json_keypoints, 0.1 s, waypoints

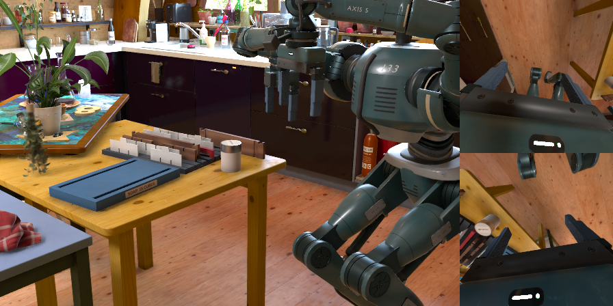R 326 -135 232, 0 0 -100, 0 100 0, 110. L 482 195 330, 0 0 -100, 0 -100 0, 110. Base. Camera 1097 1129 564, -42 -86 -29, -90 44 0
{"right": {"points": [325.5, -134.6, 351.8, 325.6, -199.5, 231.7, 325.6, -69.5, 231.8]}, "left": {"points": [482.2, 195.4, 450.2, 482.1, 130.5, 330.2, 482.2, 260.5, 330.3]}, "base": [0.0, 0.0, 0.000]}

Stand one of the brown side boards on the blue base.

{"right": {"points": [325.7, -134.5, 351.6, 325.7, -199.4, 231.6, 325.7, -69.4, 231.7]}, "left": {"points": [482.3, 195.5, 450.1, 482.3, 130.5, 330.1, 482.3, 260.5, 330.0]}, "base": [148.5, 39.2, -0.193]}
